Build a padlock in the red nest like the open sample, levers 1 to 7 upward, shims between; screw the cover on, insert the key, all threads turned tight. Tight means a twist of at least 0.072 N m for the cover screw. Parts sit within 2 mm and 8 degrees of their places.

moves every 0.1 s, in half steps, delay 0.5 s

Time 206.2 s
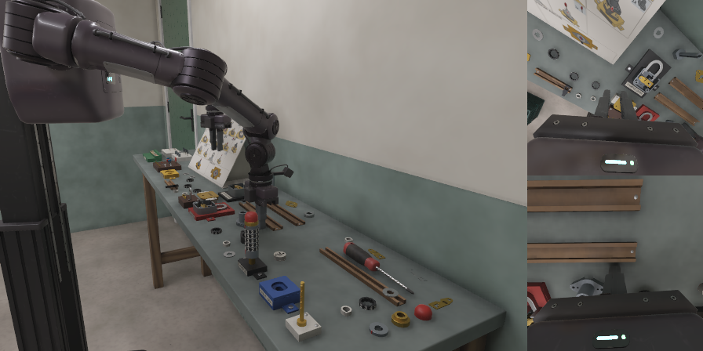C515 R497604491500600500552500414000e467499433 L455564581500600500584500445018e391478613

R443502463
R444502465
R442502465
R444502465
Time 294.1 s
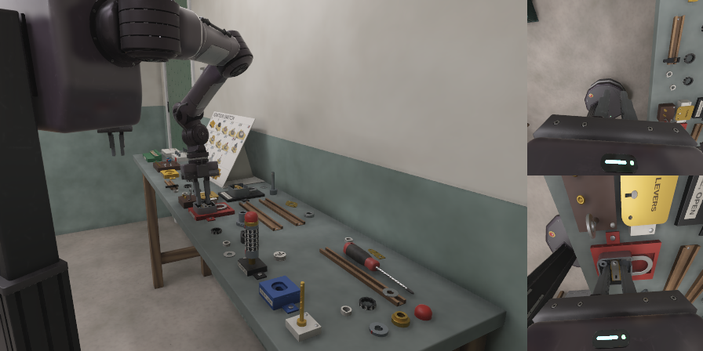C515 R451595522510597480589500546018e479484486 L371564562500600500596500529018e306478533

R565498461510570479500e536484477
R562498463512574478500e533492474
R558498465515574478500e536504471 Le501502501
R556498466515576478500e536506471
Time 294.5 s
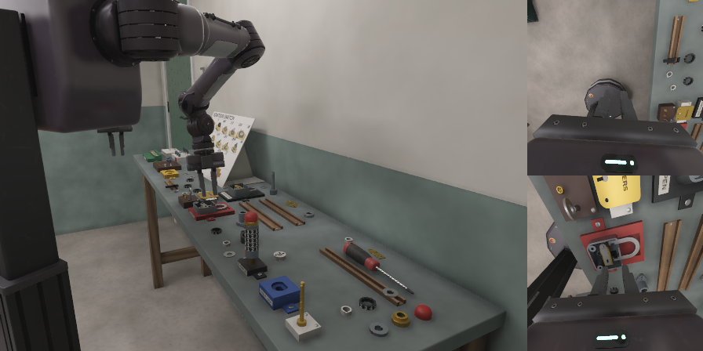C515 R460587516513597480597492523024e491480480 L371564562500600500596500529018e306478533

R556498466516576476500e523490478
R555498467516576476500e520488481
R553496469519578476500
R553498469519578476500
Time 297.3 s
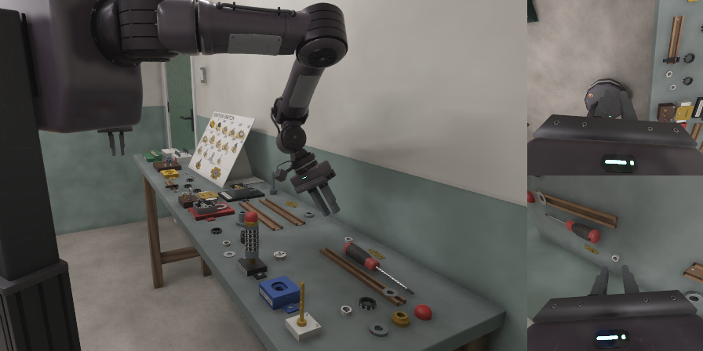C515 R545585470549585481446547570024e525482425 L371564562500600500596500529018e306478533

hold
hold
hold
hold
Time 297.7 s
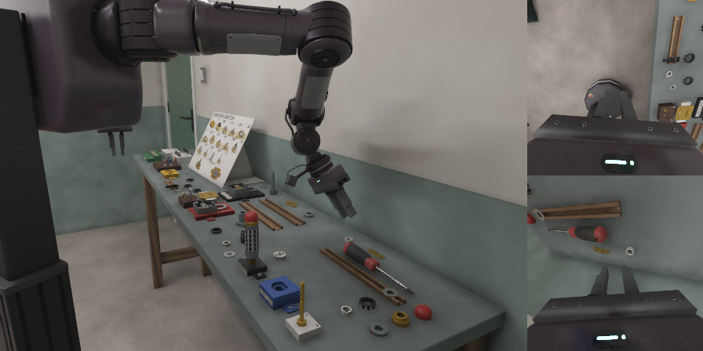C515 R554585465551584481467539586024e526482418 L371564562500600500596500529018e306478533

hold
R497500500
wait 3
B500504498
B501513493
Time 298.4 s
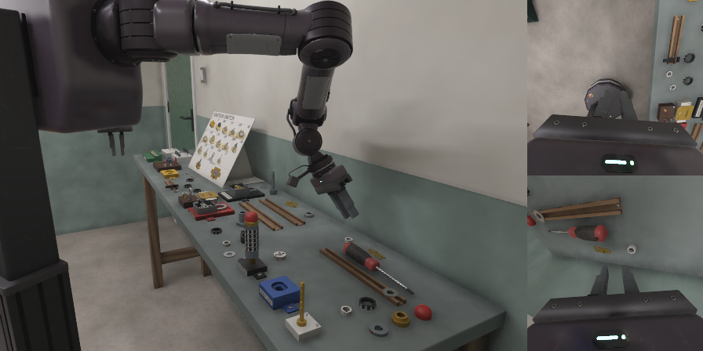C515 R554585464551584481469539587024e526482418 L371564562500600500596500529018e306478533

B503526485
B505538477
B506547471
B506552469
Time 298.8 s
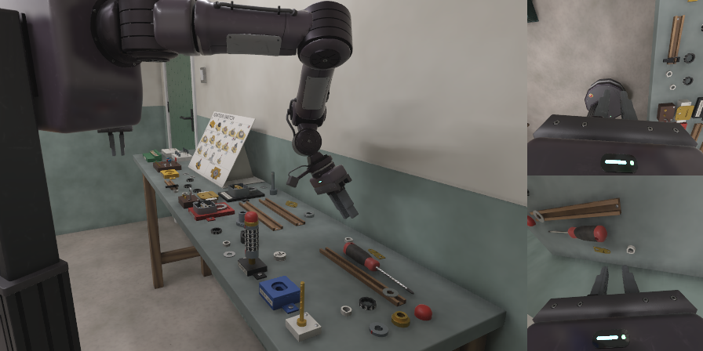C515 R554585464551584481469539587024e526483418 L371564562500600500596500529018e305478533

B506552469
B506547471
B505539476
B503528482
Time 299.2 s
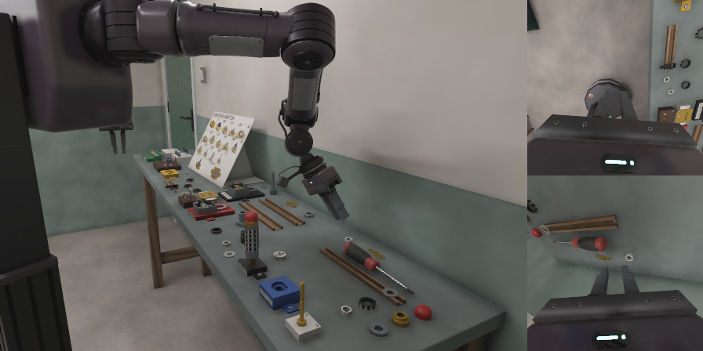C515 R546585464550584478473539588024e517483420 L369564571500600501597500524018e302478543

B501516490
hold
hold
hold
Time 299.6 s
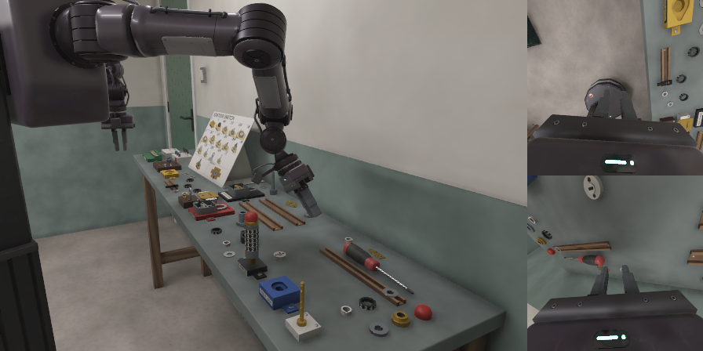C515 R529585466548583473482539590024e495483424 L363564590501600500599500514018e295478571

hold
hold
hold
hold
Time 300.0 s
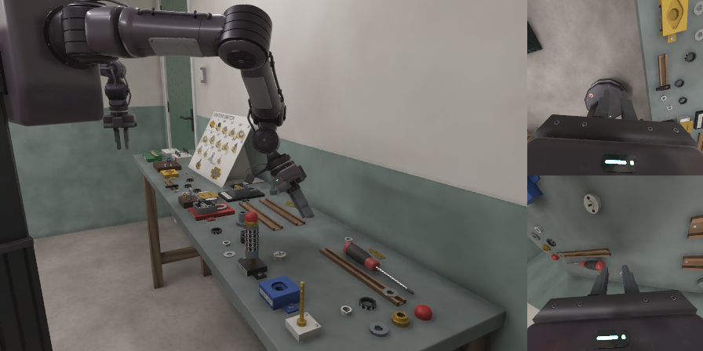C515 R527585465547584472484539591024e492483424 L364564592500600500599500512018e294478575

hold
hold
R514502492
R534504487
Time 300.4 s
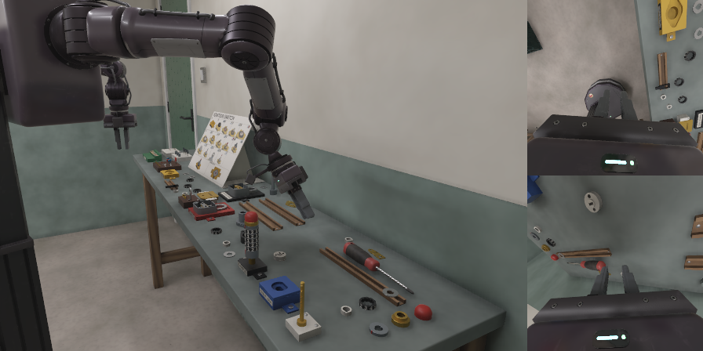C515 R527585465547584472484539591024e492483424 L364564592500600500599500512018e294478575

R559506480
R579506472
R593508467
R599510464
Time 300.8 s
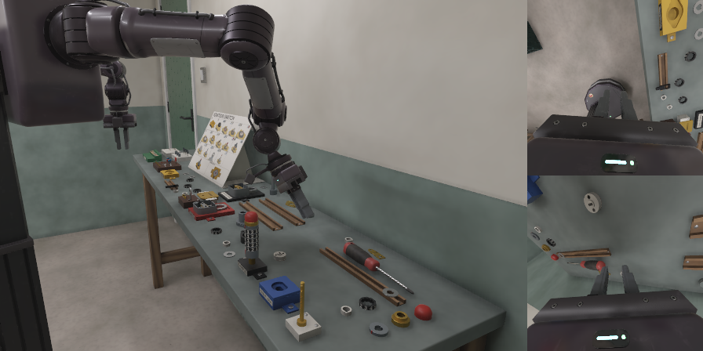C515 R529585465547584472484539591024e492483424 L364564592500600500599500512018e294478575

R590512467
R577514474
R554522482
R533526488501500499500
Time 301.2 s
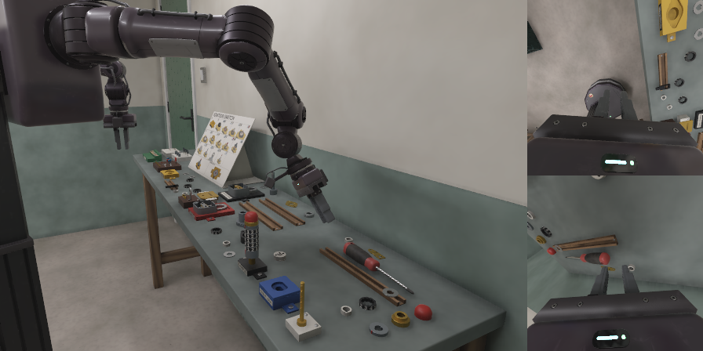C515 R545587459547584472484539591024e491484422 L364564592500600500599500512018e294478575

R513524493
R501518499
R497508500
hold
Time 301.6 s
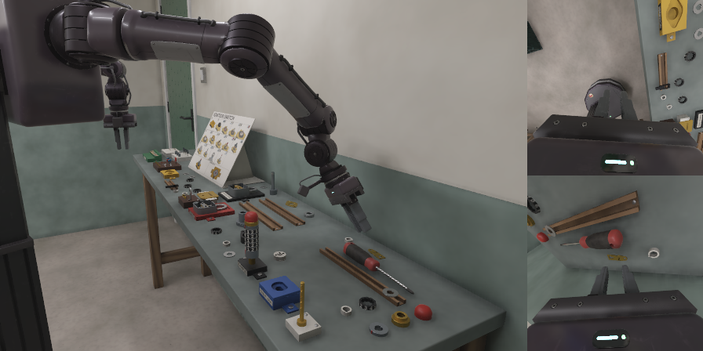C515 R562590453547584472484539591024e491486425 L364564592500600500599500512018e294478575

hold
hold
hold
hold
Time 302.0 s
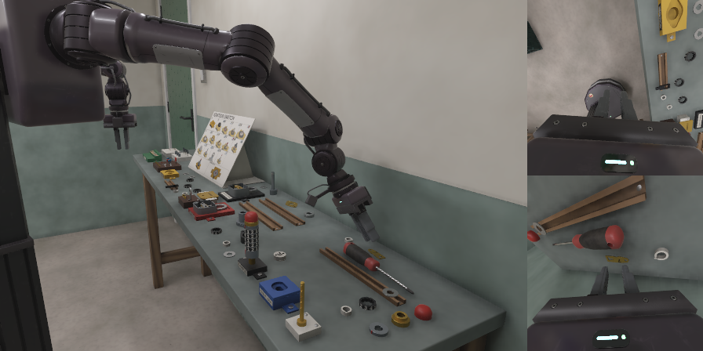C515 R565596452547584473484539591024e491490428 L364564592500600500599500512018e294478575

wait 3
R486490500
R470480503
R456468506
R446462507
R448464506
R459470506
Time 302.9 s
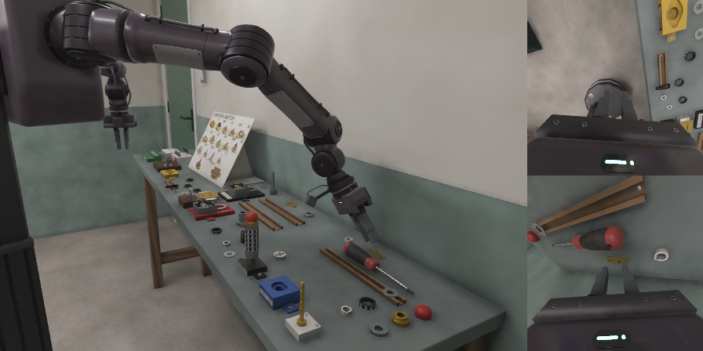C515 R565596452547584473484539591024e491490428 L364564592500600500599500512018e294478575

R473480504
R482488501
hold
hold
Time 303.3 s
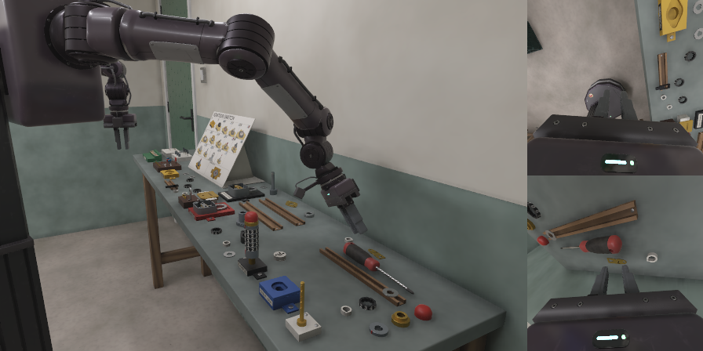C515 R555589454548584473484538591024e491485420 L364564592500600500599500512018e294478575

hold
hold
B501503500
B503512499
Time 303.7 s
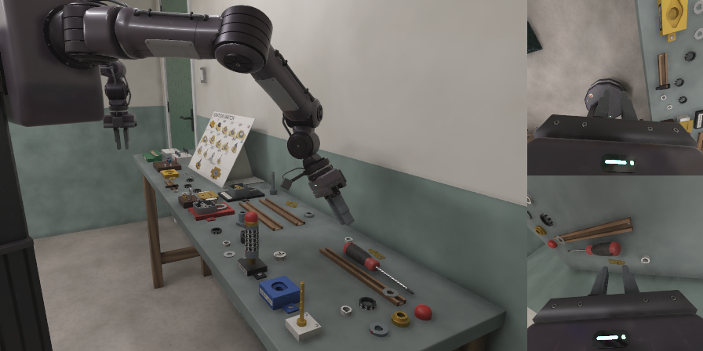C515 R550585455547584473484539591024e490484418 L364564592500600500599500512018e294478575

B505519499
B504517499
hold
hold
R505504485501500501500
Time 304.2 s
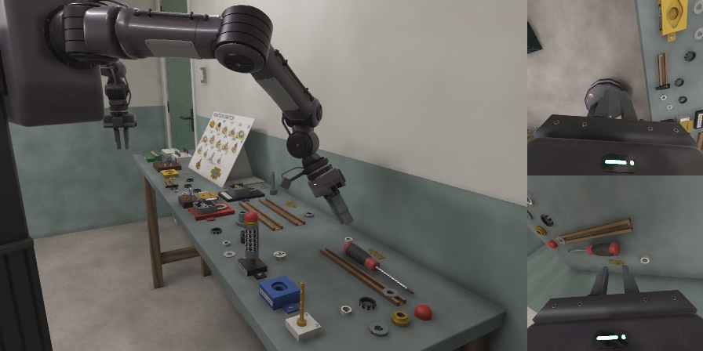C515 R549585455547584473484538591024e489484419 L363564592500600501599500512018e293478577

hold
hold
hold
hold
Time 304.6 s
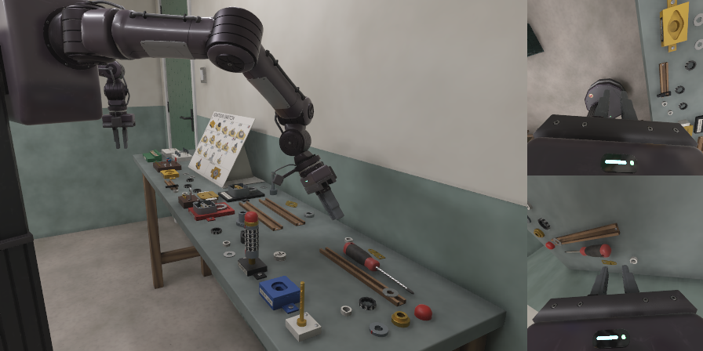C515 R545584462548583472484539591024e486484423 L359565599500600500599500512018e291478581

hold
hold
hold
R512502492
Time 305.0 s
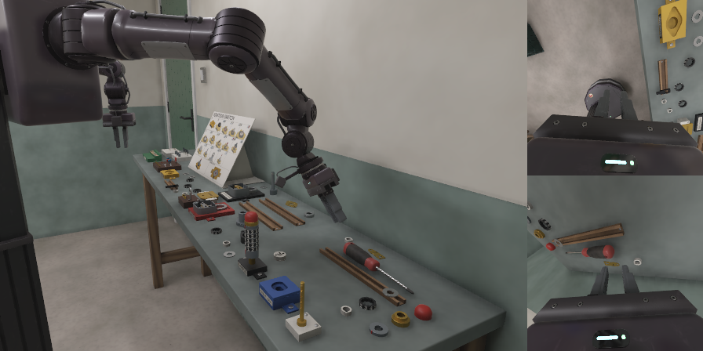C515 R546585459547584473484538591024e487484422 L361563596500600501599500512018e291478581

R527506488
R544510483
R557514479
R560518476
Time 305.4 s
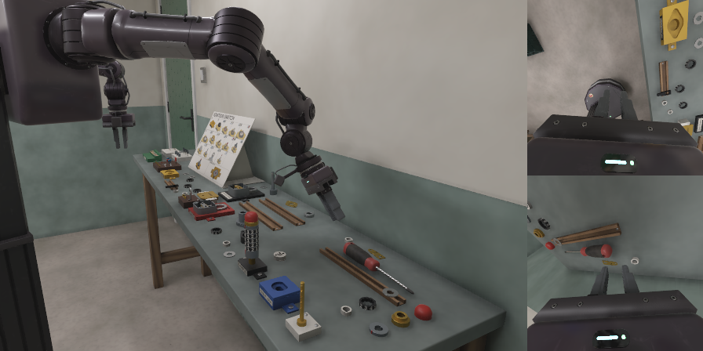C515 R546585460547584473484539591024e487484423 L360564598500600500599500512018e291478581

R554520476
R537526484
R521528491
R507522496
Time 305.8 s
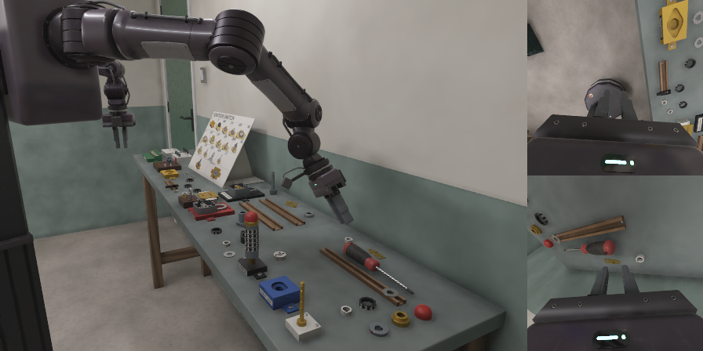C515 R552586457547584473484539591024e487485424 L360564597500600500599500512018e291478581

R499514499
hold
hold
hold
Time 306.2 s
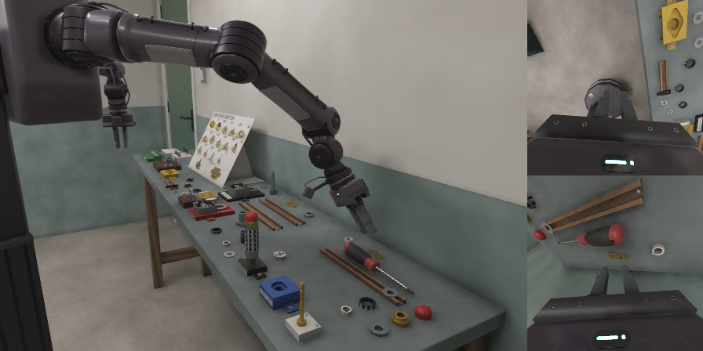C515 R564593453547584473484539591024e487490430 L361564597500600500599500512018e291478581

R499498499
hold
hold
hold
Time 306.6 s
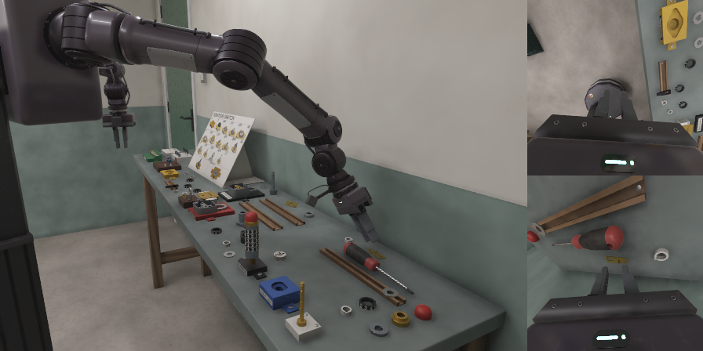C515 R565596453547584473484539591024e487491431 L360564597500600500599500512018e291478581

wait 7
R503508497
R507516496
R507520496
R507516493
R504512493
R502506496
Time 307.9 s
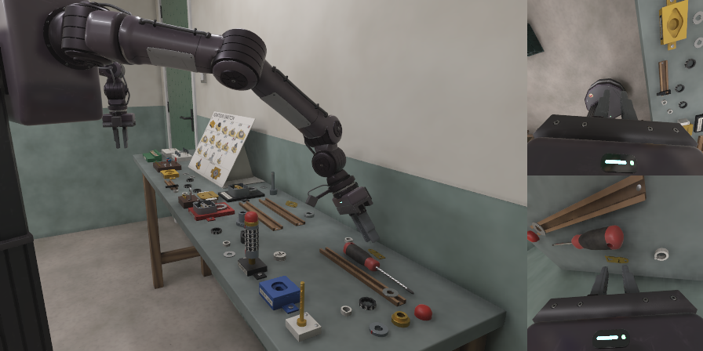C515 R566596452547584473484539591024e487492432 L360564597500600500599500512018e291478581

hold
R499500499
hold
hold
